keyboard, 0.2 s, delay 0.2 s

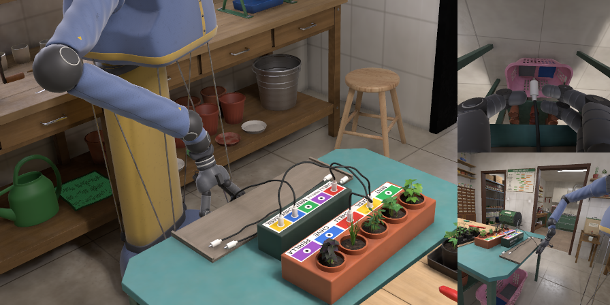R -85 1163 1725, 28 93 -24, 74 -4 67, 24, tips 0 -23 159, 15 23 160, -15 23 160. Base. Camera 1878, -3 47 88, 100 7 0

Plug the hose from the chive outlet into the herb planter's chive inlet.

> x11 index 0 -3 0 middle 0 -2 0
